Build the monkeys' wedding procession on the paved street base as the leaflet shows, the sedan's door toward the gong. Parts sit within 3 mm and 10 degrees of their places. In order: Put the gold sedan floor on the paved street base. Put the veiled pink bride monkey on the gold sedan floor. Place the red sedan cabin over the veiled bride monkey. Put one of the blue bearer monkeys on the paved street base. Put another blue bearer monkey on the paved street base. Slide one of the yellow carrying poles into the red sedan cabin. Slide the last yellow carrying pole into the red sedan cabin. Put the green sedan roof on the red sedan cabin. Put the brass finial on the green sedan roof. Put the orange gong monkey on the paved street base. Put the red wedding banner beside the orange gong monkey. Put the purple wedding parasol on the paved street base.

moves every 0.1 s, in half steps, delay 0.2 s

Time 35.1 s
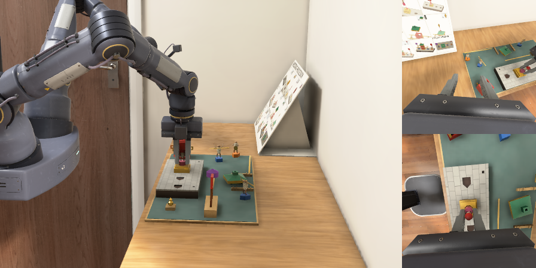C515 R490623635500599510600500496018e452529570 L493593703565571473461500408052e393511746

hold
hold
R499500499501500499510
R499500499500500500508
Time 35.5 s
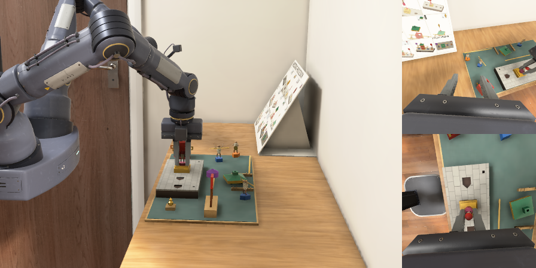C515 R490624635500599510600500495018e452528571 L493593703565571473461500408052e393511746

R497500497500500500500
hold
hold
R499498499
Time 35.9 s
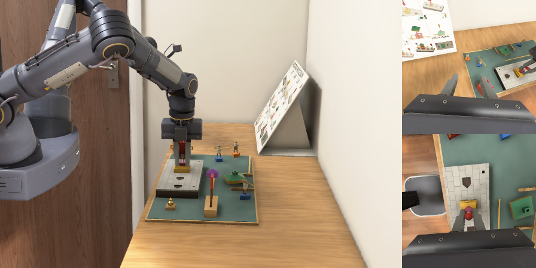C515 R489624635500599510600500496026e452528570 L493593703565571473461500408052e393511746

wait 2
R499472496 L492512491500516500508
R499446493501502499500 L488526484501530501500
R496432487504510499500 L486530486501534501500
R492434474511518500500 L488524484500536500500
